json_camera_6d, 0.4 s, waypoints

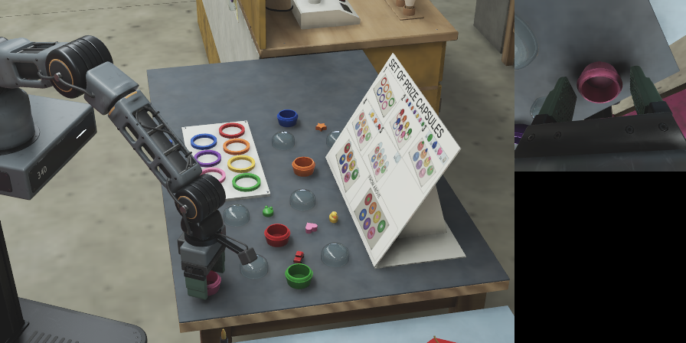R -98 207 1638, 3 84 54, -36 51 -78, 72. Base. Camera 1084, -2 -84 -55
{"arm": {"position": [-0.098, 0.207, 1.638], "rotation": [0.932, 0.175, -0.318, -0.362, 0.514, -0.778], "gripper": 0.072}, "base": [0.000, 0.000, 0.000]}

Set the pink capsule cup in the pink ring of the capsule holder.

{"arm": {"position": [-0.099, 0.207, 1.639], "rotation": [0.932, 0.174, -0.319, -0.362, 0.514, -0.778], "gripper": 0.049}, "base": [0.000, 0.000, 0.000]}
